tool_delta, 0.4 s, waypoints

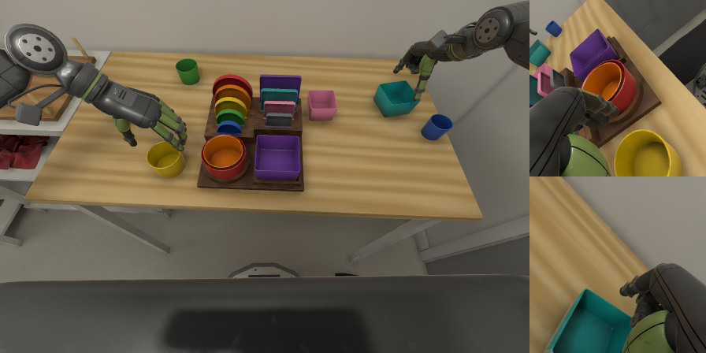R 382 418 526, -1 100 0, -20 -1 98, 68, tips 15 -11 123, 15 100 125, 6 43 74, -10 40 66, -22 39 60. L -242 409 313, 1 100 0, -100 1 8, 93, tips 15 7 124, 21 -102 125, 4 -101 125, -12 -102 121, -28 -101 104. Base. Head -1 61. Camera 508, 0 87 49, 100 0 0

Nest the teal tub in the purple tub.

R499501529500500499493t500509501i500496500m500500500r500500500l500500500 L500500500500500500499t500500500i500500500m500500500r500500500l500500500 B500500500 E501500
